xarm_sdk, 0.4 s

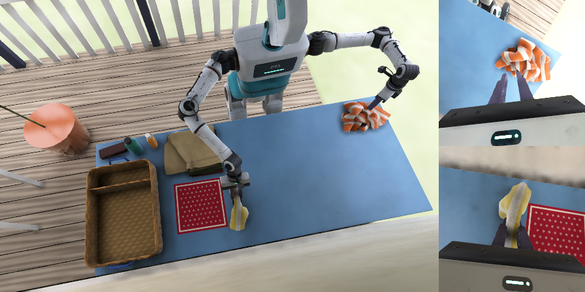R 672 -308 84, 49 -3 -87, -5 -100 0, 22. L 378 470 208, 0 0 -100, -53 85 0, 27. Base. Camera 850 -400 1296, -37 6 -93, 22 98 -3
right.set_servo_cartesian([672.1, -307.6, 84.1, 180.0, -29.7, -3.0])
right.set_gripper_position(148)
left.set_servo_cartesian([378.1, 470.2, 208.1, -179.9, 0.0, -147.8])
left.set_gripper_position(177)
base.move(0.0, 0.0, 0.0)

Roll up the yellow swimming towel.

right.set_servo_cartesian([676.0, -282.1, 58.1, 180.0, -29.8, -3.2])
right.set_gripper_position(128)
left.set_servo_cartesian([378.1, 470.2, 208.1, -179.8, 0.0, -147.8])
base.move(0.0, -0.1, 0.0)
